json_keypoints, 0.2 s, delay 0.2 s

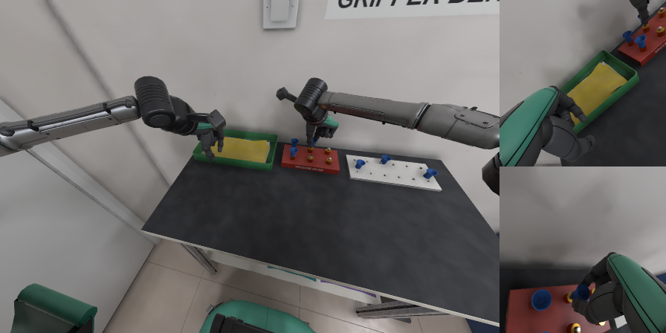R 666 -64 73, -1 -1 -100, 82 -58 0, 4, tips 15 34 124, 16 60 125, 6 45 63, -10 42 56, -22 42 51. L 493 217 129, 0 0 -100, -99 12 0, 12, tips 15 -27 124, 15 -66 126, 6 -43 74, -10 -40 66, -21 -39 60. Base. Head 14 35. Camera 172 22 446, 66 20 -73, 24 -97 -5
{"right": {"points": [666.6, -62.8, 192.7, 656.1, -56.7, 72.7, 675.5, -70.5, 72.7], "thumb": [15.1, 33.8, 124.2], "index": [15.9, 59.9, 125.4], "middle": [6.2, 45.3, 62.5], "ring": [-10.0, 42.4, 56.0], "little": [-21.9, 41.9, 50.5]}, "left": {"points": [493.4, 216.6, 248.9, 477.0, 218.9, 128.9, 509.0, 214.9, 128.8], "thumb": [15.0, -27.5, 124.3], "index": [15.1, -66.1, 125.6], "middle": [6.4, -43.3, 74.1], "ring": [-9.8, -40.1, 66.0], "little": [-21.1, -39.1, 59.7]}, "base": [0.0, 0.0, 0.000], "head": [0.248, 0.619]}

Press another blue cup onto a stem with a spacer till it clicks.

{"right": {"points": [667.5, -62.3, 186.8, 658.5, -57.4, 66.8, 674.8, -68.9, 66.7], "thumb": [16.1, 45.7, 121.2], "index": [17.7, 48.2, 121.6], "middle": [6.2, 45.4, 62.4], "ring": [-10.5, 41.9, 56.7], "little": [-21.3, 41.4, 50.8]}, "left": {"points": [493.4, 216.5, 249.1, 476.9, 218.7, 129.2, 509.0, 214.8, 129.0], "thumb": [14.9, -27.6, 124.3], "index": [14.7, -66.6, 125.1], "middle": [6.4, -43.4, 74.3], "ring": [-9.8, -40.0, 65.4], "little": [-20.8, -39.0, 59.7]}, "base": [0.0, -0.1, 0.000]}
